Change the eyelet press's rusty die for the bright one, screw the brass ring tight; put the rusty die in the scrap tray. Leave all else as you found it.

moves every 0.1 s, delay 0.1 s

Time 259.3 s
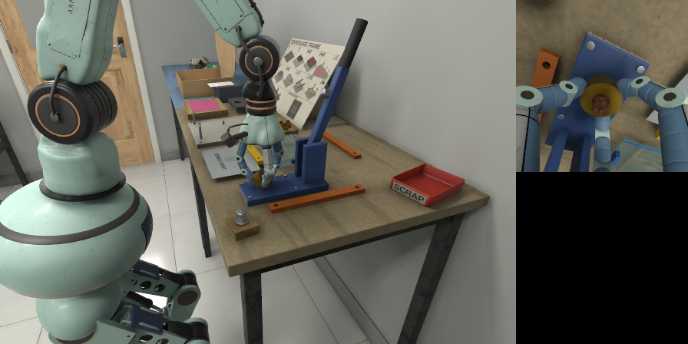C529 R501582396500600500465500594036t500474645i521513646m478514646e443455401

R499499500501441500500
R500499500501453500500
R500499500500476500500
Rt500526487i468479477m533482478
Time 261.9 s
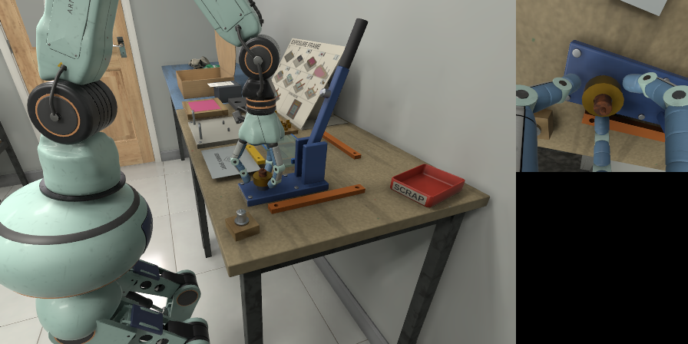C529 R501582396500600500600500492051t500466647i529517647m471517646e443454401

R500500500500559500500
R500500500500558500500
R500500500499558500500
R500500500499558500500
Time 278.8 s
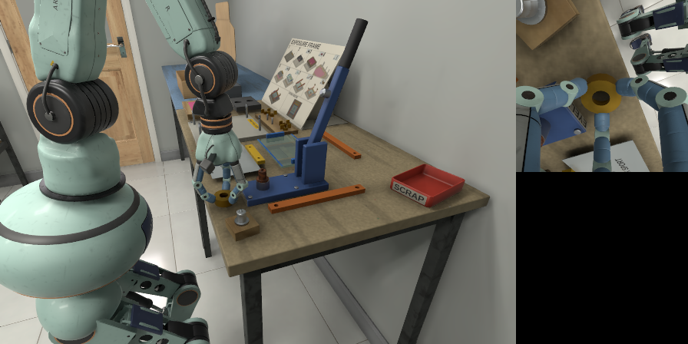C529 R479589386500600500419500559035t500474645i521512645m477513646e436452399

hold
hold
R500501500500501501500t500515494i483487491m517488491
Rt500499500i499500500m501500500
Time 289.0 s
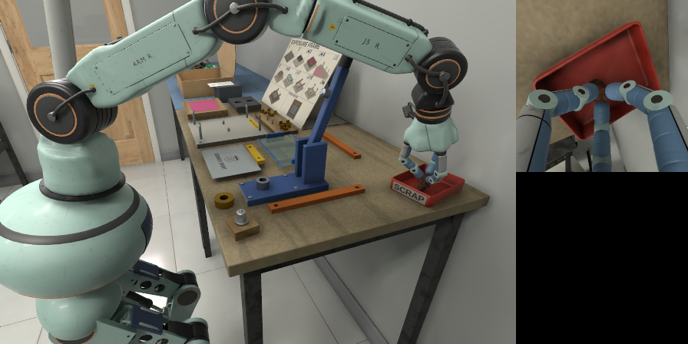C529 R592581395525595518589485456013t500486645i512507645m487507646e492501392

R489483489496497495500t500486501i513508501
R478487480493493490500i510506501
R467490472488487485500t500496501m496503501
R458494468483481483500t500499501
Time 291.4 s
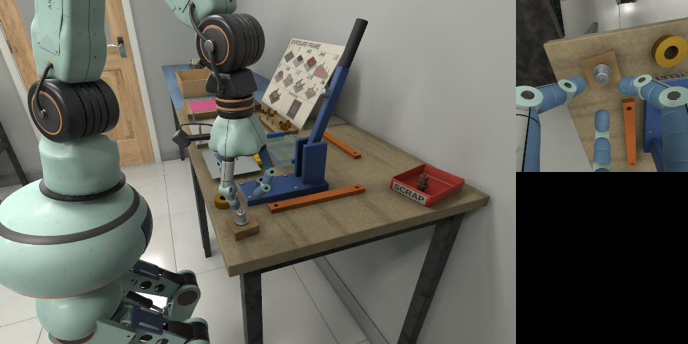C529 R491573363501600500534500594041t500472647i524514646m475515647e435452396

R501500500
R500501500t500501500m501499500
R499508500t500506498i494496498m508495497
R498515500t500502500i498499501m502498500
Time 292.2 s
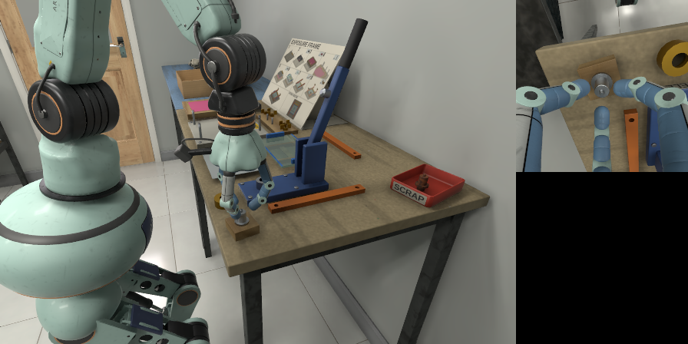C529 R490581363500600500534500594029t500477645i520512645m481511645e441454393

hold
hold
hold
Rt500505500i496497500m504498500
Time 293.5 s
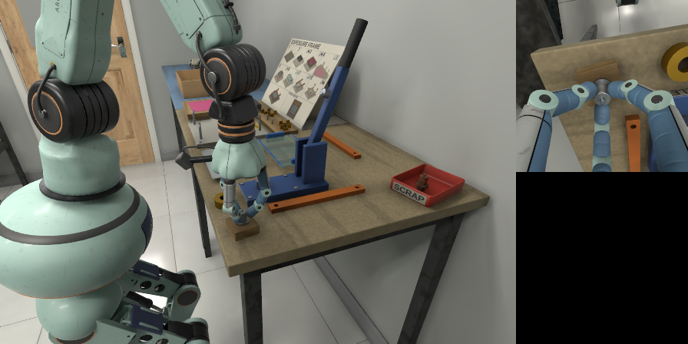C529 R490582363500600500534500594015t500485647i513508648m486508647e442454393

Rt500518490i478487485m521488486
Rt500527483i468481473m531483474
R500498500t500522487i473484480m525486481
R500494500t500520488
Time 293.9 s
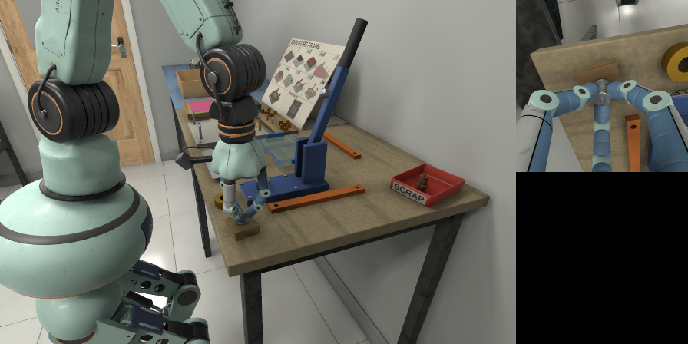C529 R490583363500600500534500594011t500487646i512507646m488507646e442454393

R500489500
R500485500m524486482
R501481503500498500500
R503478509500492500500t500523486i470483477m527484479
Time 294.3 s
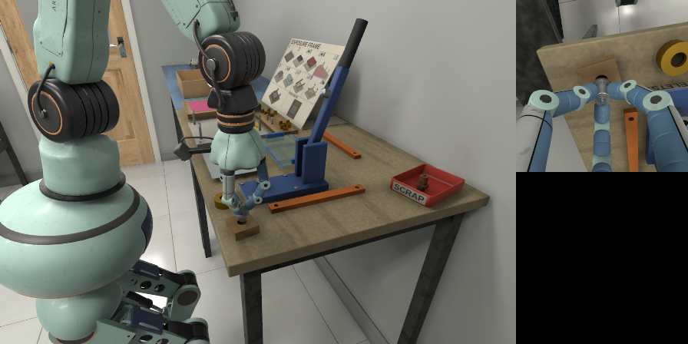C529 R490576364500600500533500594011t500487646i512507647m488507646e437452395

R506479519500483500500t500525484i468481473m530483475
R510482530500474500500t500528481i465479468m533481471
R513487538500467500500i465479469
R514493540501465500500
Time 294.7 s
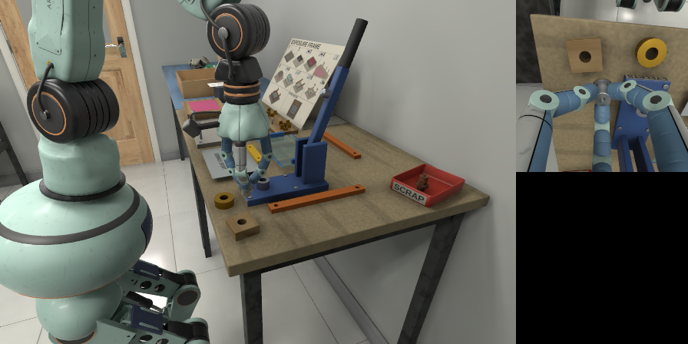C529 R494568376500600499498501600011t500487646i512507646m488507646e432451399

R514499540501465500500t500527482
R514503540501465500500
R511507534501470500500
R508510524501479500500
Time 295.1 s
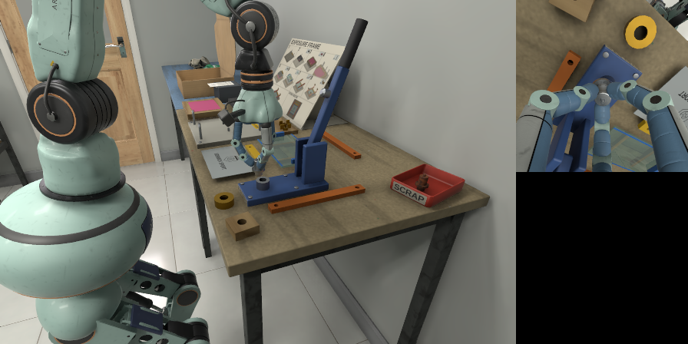C529 R500569392500600499450500587011t500487646i512507646m488507646e434451401

R504512513501489500500
R502511505501496499500
R500507501
R500503500500500500500
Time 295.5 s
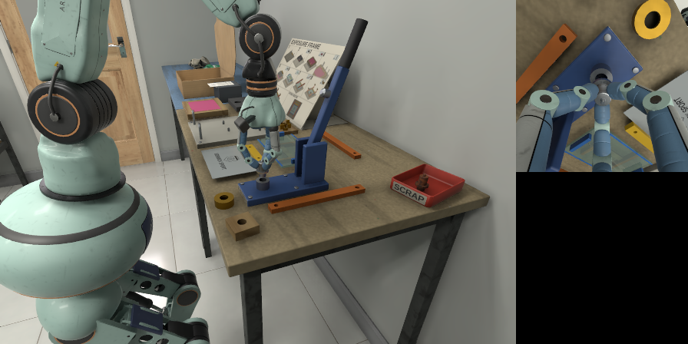C529 R501574396500600500441500581011t500487646i512507646m488507646e437452401

hold
hold
hold
R499501499
R500503499
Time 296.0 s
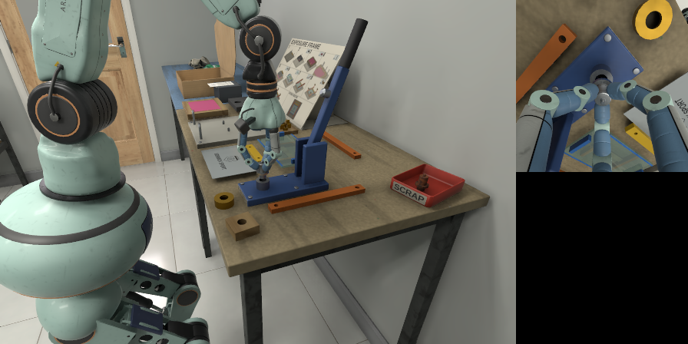C529 R501574396500600500441500581011t500487646i512507646m488507646e438452401

R500504499
R500504499
R500505500
R500505500
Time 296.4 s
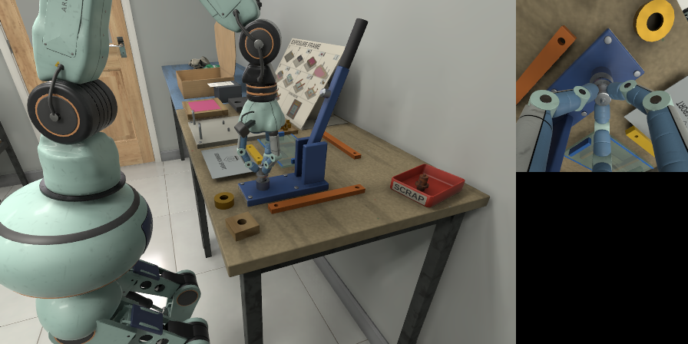C529 R501576395500600500441500581011t500487646i512507646m488507646e439453401

R500505500
R500505500
R500505500
R500505500
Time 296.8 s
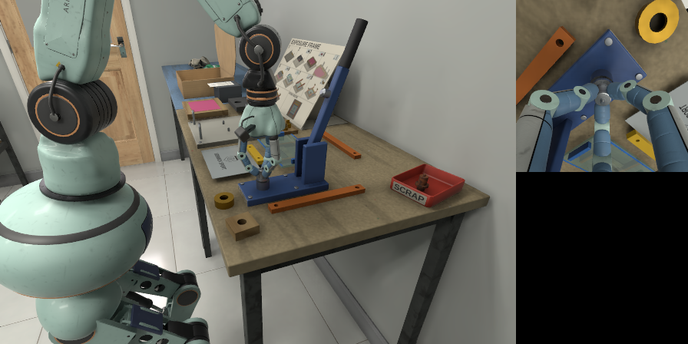C529 R501578395500600500441500581011t500487646i512507646m488507646e440453401

R500500500
hold
R500500500
hold
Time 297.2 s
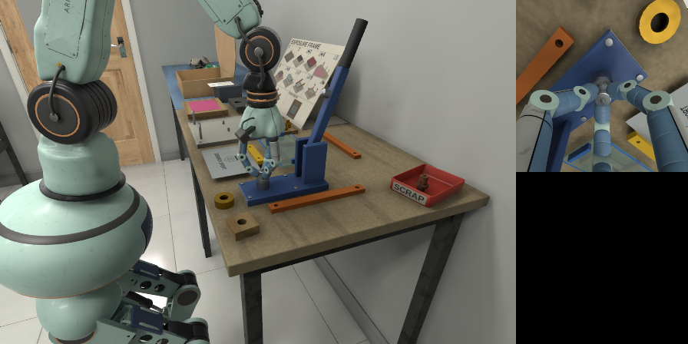C529 R501578395500600500441500581011t500488646i512507646m488507646e441454401

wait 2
Rt501526483i467479470m532482473
Rt500513493i482489488m517491489
R500500500500501500500t500499500i500500501m500500501
R500499500t500498500i502501500m498501500
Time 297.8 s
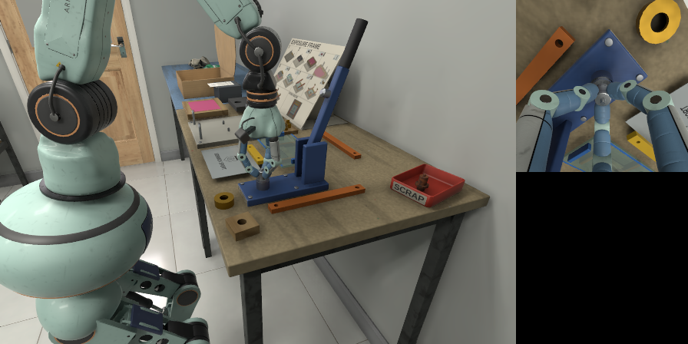C529 R501578395500600500441500581012t500487646i512507646m488507646e441454401

R500497500500499500500t500496500i503502500m497502500
R500488500t500489500i510506499m490506499
R499478499500499500500t500476500i520512499m479512499
R491475496500496500500t500481500i517510500m483510500
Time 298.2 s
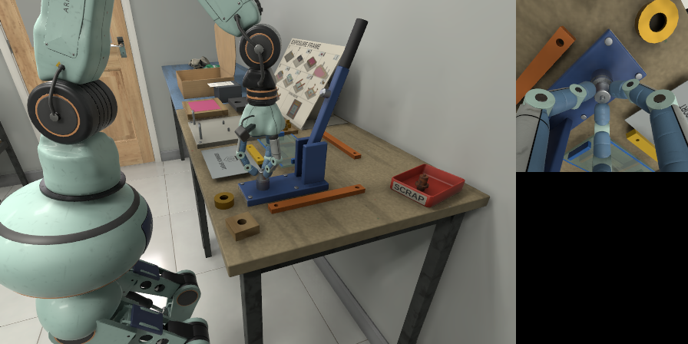C529 R501575395500600500441500581026t500479646i518510646m482510646e437452401

R482479493500491500500i511506500m489506500
R471488488500486500500t500498500m497502501
R463498484500482500500
R463511484500483500500
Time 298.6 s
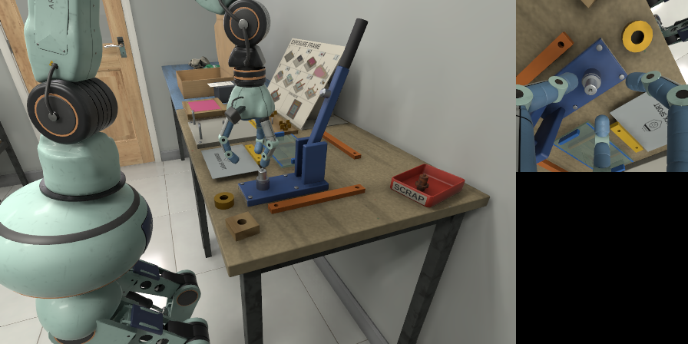C529 R491568391500600500429500570058t500463646i532518646m468519646e424449401

R468521487500486501500
R480526491500491501500
R490524495500495500500
R496514498
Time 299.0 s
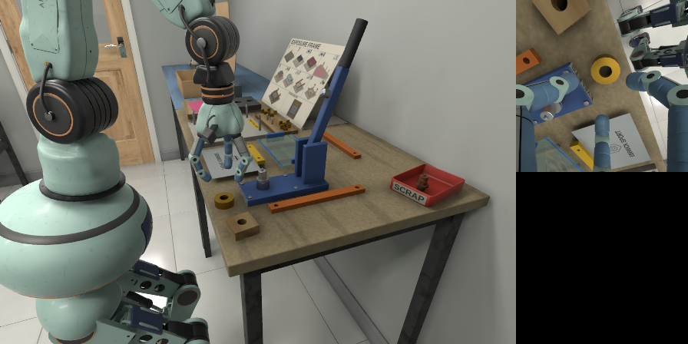C529 R480575386500600500418500557058t500464646i532518646m468519647e423449401

R498505500
hold
R500500500
hold
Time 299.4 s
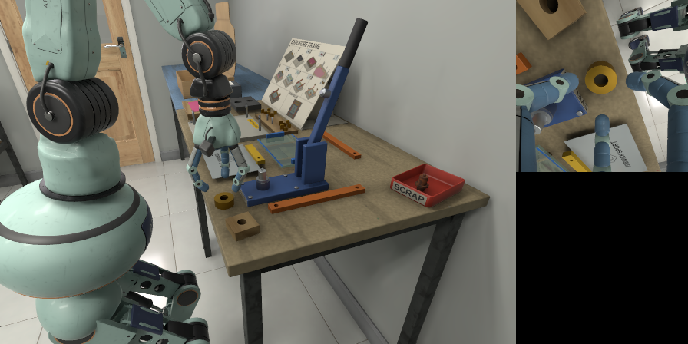C529 R479579386500600500417500556058t500464646i532518646m468519647e426449401

hold
R501508500t500502500i497498500m504498499
R501516500500501500500t500509498i489494497m512493496
R501519500500503501500t500503500i495497499m505497499
R500518500500503500500t500510497i487493496m512493496
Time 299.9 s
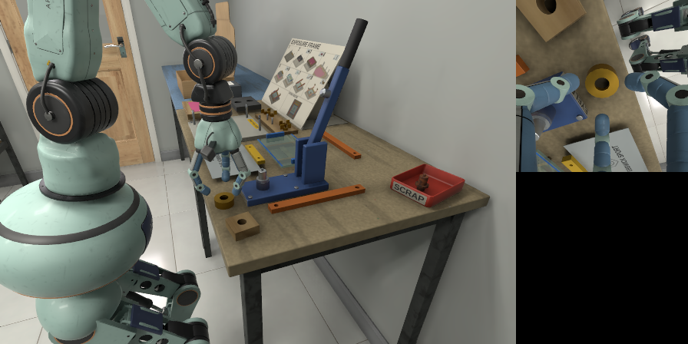C529 R480583386500600500418500557046t500468646i527515645m474515645e432451400

R500515500t500496501i504503502m495503502
R500511500500501500500i505503502m494503502
Ri508505503m491505504
R500504500m492504503
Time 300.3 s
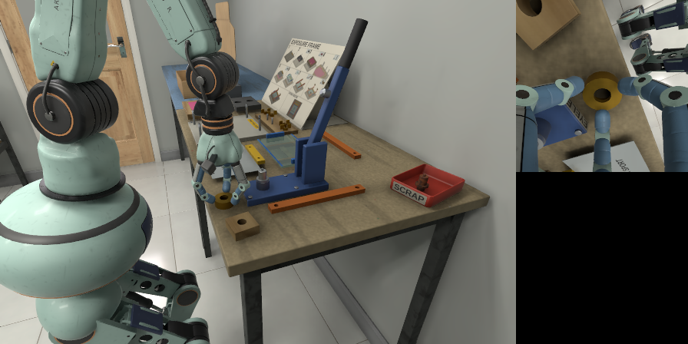C529 R479589386500600500419499559048t500467646i527516646m473516646e437452399

Ri502501500m498501500
hold
Rt500504500i495497499m506497499
Ri495497500m505497500
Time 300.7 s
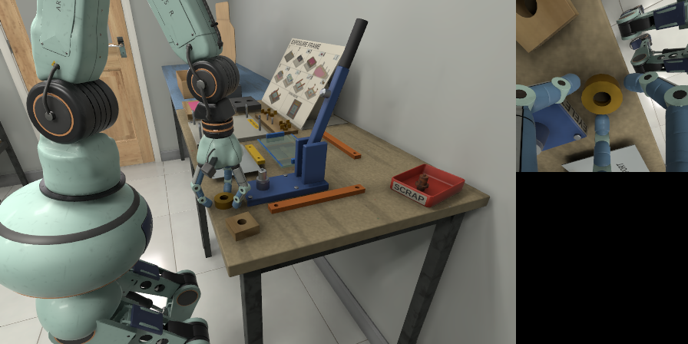C529 R479589386500600500419500559053t500466646i530517647m470518647e437452399

Rt500504500
Rt500504500i496498500m504497500
Rt500504500i496497500m504497500
Rt500504500i496497500m504497500
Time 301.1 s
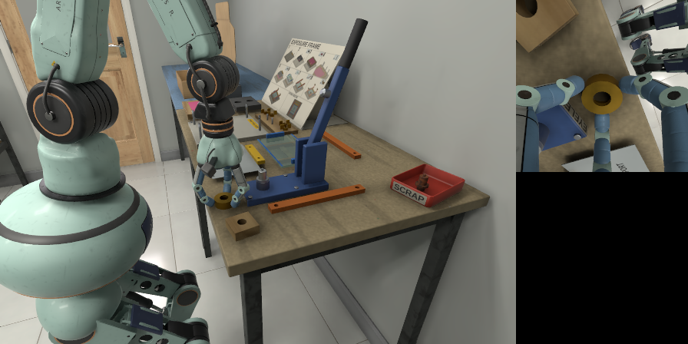C529 R479589386500600500419500559041t500471646i524514647m475514647e437452399

Rt500501500i499499499m502499499
Rt500511496i485491493m516491493
Rt500522490i471484483m529483483
Rt500530484i464479474m536479474
R500499500i465480475m535480475
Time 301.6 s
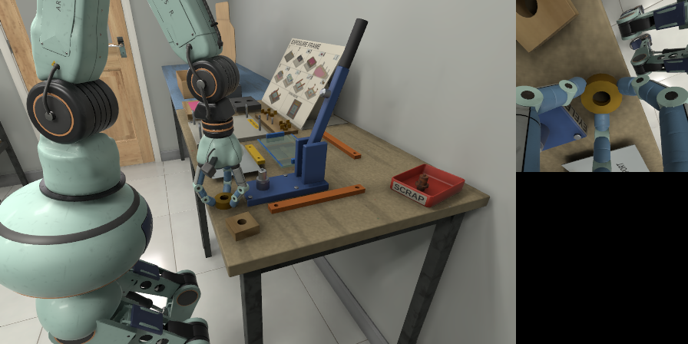C529 R479589386500600500419500559036t500474646i522513646m477513646e437452399

R500492500i466480476
R501484500
R502475501500499500500
R505467502500498500500
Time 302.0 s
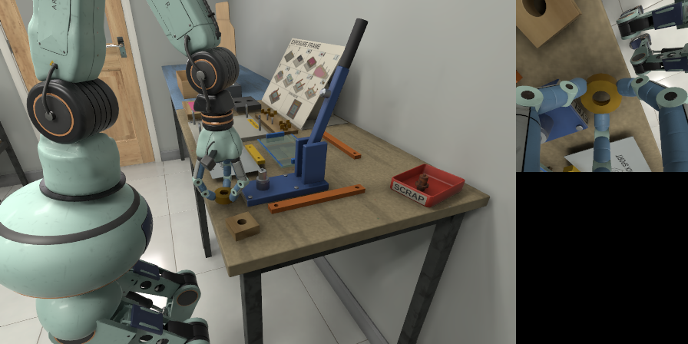C529 R480584386500600500419500559035t500474645i521513645m478513646e433451400

R513459505500494500500
R523457510500489500500
R535468515500484500500
R543483518500481500500
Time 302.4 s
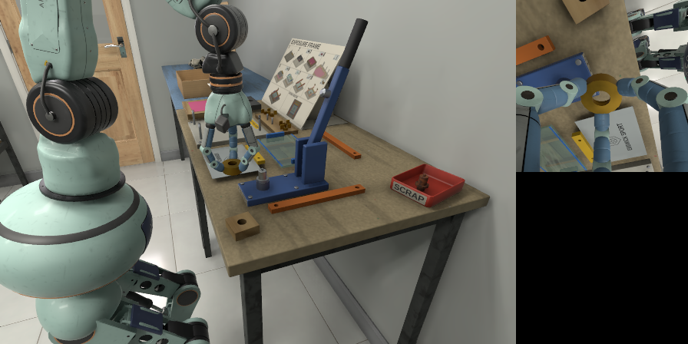C529 R489566390500600500411500545035t500474645i521513645m478513646e423449401

R538502515500486500500
R527516511501492500500
R512520505
R503519501
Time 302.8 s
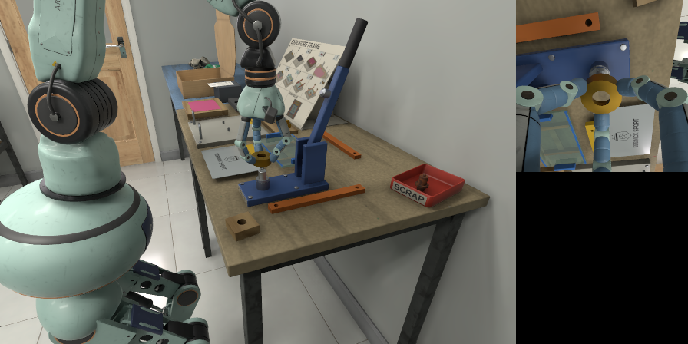C529 R501571395499600500405499532035t500474645i521513645m478513646e436452401

R500515500
R499512500
R500507500
R500502500
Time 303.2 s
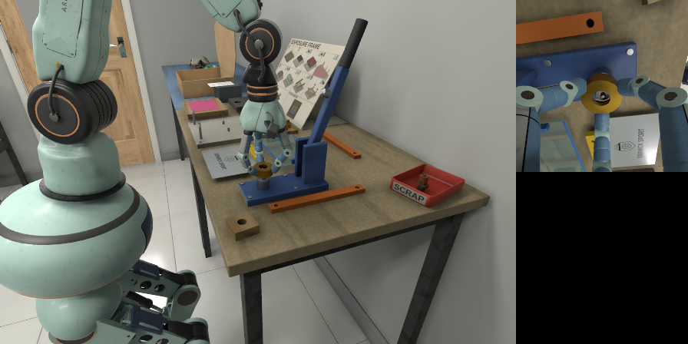C529 R501576395500600500405500532035t500474645i521513645m478513646e439453401

hold
hold
R500500500
R499502500
R498504501
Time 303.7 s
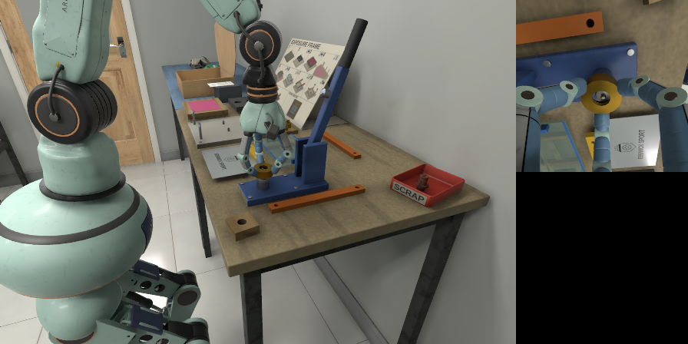C529 R501576395500600500405500532035t500474645i521513645m478513646e439453401

R499505501i467479476
R500505500
R500506500
R500506500
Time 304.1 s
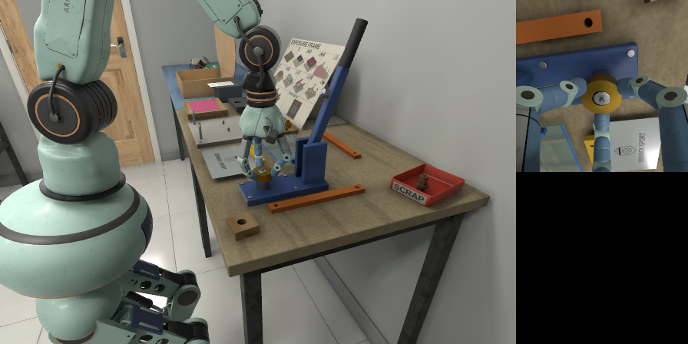C529 R501579396500600500405500532035t500474645i522513645m478513646e441454401

R500505500
R500504500
R500503500
R500501500
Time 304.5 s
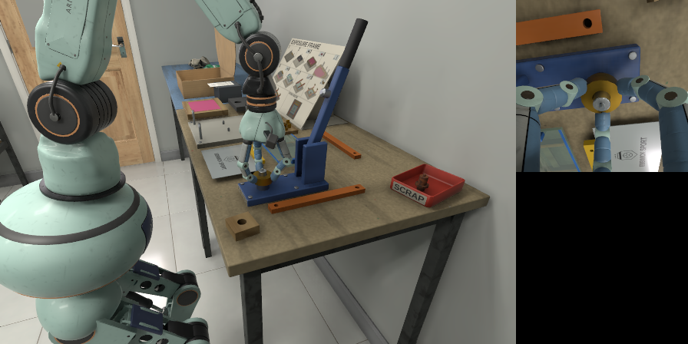C529 R501580395500600500405500532035t500475645i522513646m479514646e442454401

hold
hold
R500501500500511501500
R500501500500524501500
R500501500500539500500
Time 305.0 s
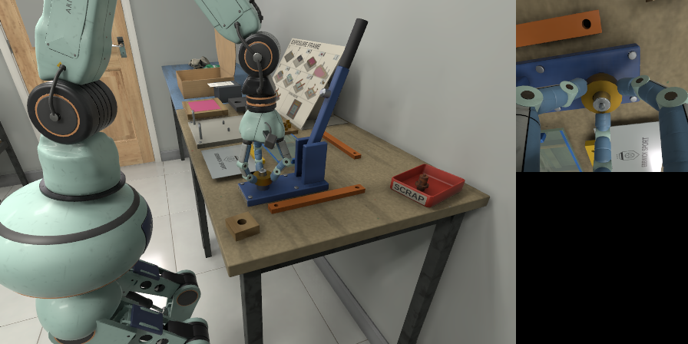C529 R501580395500600500409500542035t500475645i522513646m479514646e442454401

R500502500500552500500
R500502500500558501500t500527486m533478476
R500501500500560501500
R500501500500559501500
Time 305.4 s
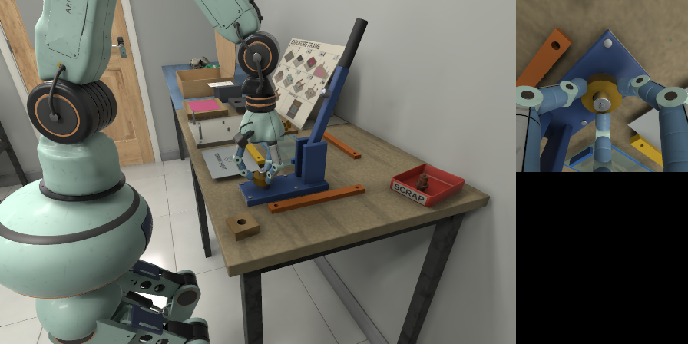C529 R501581396500600500463500593035t500475645i522513646m479514646e442454401

R500502500500559501500
R501502500500559501500
R500501500500557500500
R500501500500558500500
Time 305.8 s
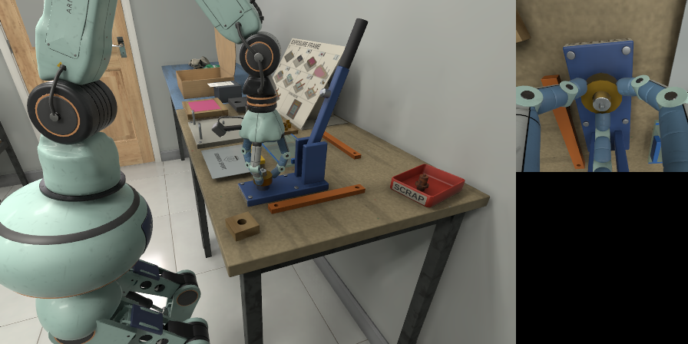C529 R501581396500600500547500588035t500474645i522513646m479513646e442454401

R500502499500559500500
R500502499500558500500
R500501499500558500500
R500501499500559500500
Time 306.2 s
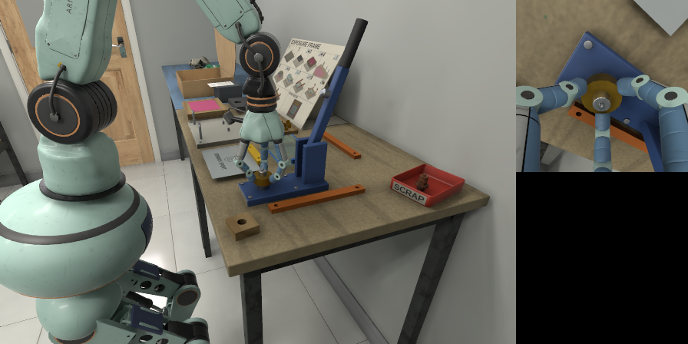C529 R501581396500600500598500521035t500475645i522513646m479513646e442454401

R500502499500558500500
R500501499500557500500
R500501500500559500500
R500502500499558500500
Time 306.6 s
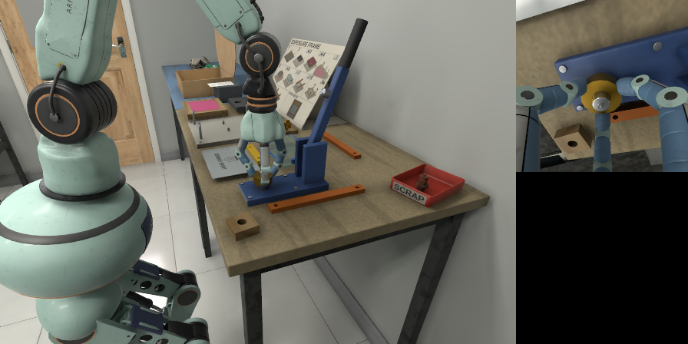C529 R501581395500600500579500439035t500474645i522512645m479513646e442454401

R499501500499557500500
R499501500500558500500
R499502500500559500500m532477476
R500501500499558500500
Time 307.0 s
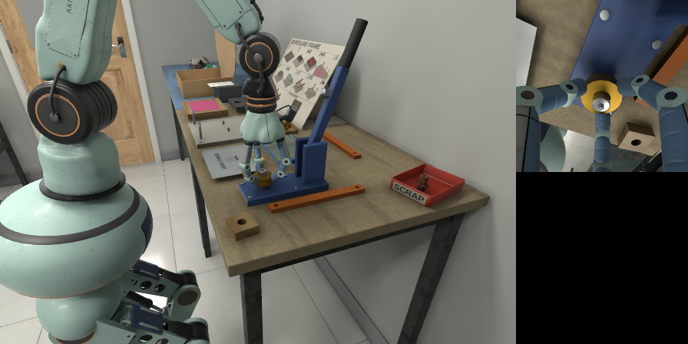C529 R501581395500600501504500400035t500474645i522512645m479513646e442454401

R500501500499558501500
R499502500499558501500
R499502500499558500500
R500501500499559500500
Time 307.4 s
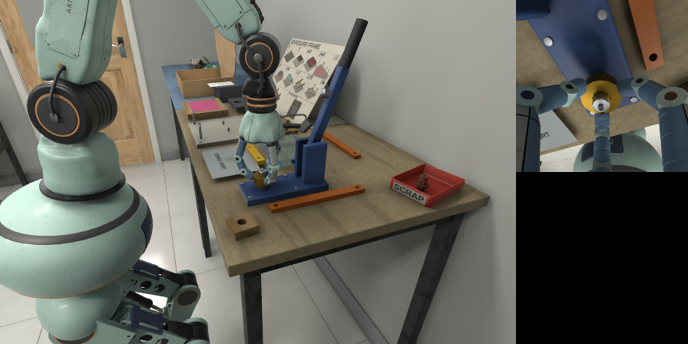C529 R501581395500600500428500431035t500474645i522513645m478513646e442454401

R500501500500555501500
R500502500500534501500
R500501500500513500500
hold
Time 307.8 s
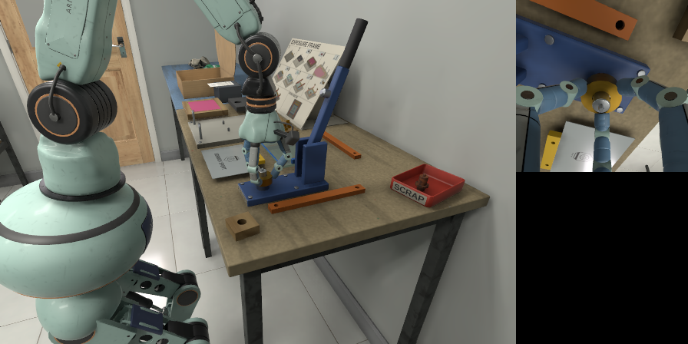C529 R501581395500600500401501487035t500474645i521513645m478513646e442454401

R500501500500500501500
hold
hold
R500500500500500500500
